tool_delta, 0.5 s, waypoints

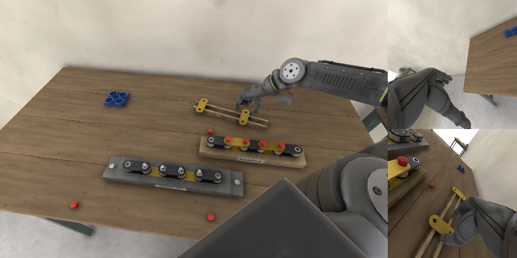R 185 474 461, 0 100 -1, -93 0 36, 25, tips 12 13 105, 12 65 106, 5 36 62, -8 34 56, -18 33 50. L -566 220 62, 0 100 0, 54 0 -84, 81, tips 13 10 103, 18 -89 104, 3 -90 105, -11 -90 102, -24 -88 86. Base. Head -33 51. Camera 522, 0 78 62, 100 0 0

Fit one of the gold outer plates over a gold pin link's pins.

R501500525500500500500t500500500m500500500r500500499l500500499 L500500500500500500500 B500500500
